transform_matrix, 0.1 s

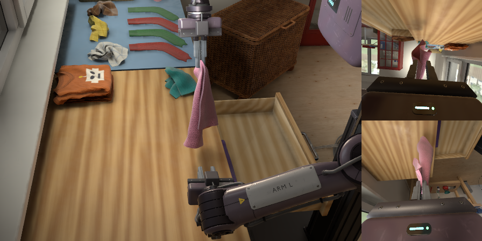R 449 -84 1121, 0 42 -91, -100 0 0, 3. L 463 150 938, -8 -94 -33, 100 -9 0, 22. Base. Camera 645 842 1717, -12 -75 -65, -99 13 3
right matrix: 0.002 -1.000 -0.001 0.449 -0.907 -0.002 0.422 -0.084 -0.422 0.000 -0.907 1.121; gripper: 0.003
left matrix: 0.027 0.996 -0.082 0.463 0.325 -0.086 -0.942 0.150 -0.945 -0.001 -0.326 0.938; gripper: 0.022
base: 0.000 0.000 0.000

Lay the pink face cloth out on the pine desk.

right matrix: 0.003 -1.000 -0.004 0.450 -0.906 -0.004 0.422 -0.085 -0.422 0.003 -0.906 1.121; gripper: 0.000
left matrix: 0.046 0.984 -0.173 0.476 0.313 -0.179 -0.933 0.126 -0.949 -0.012 -0.316 0.955
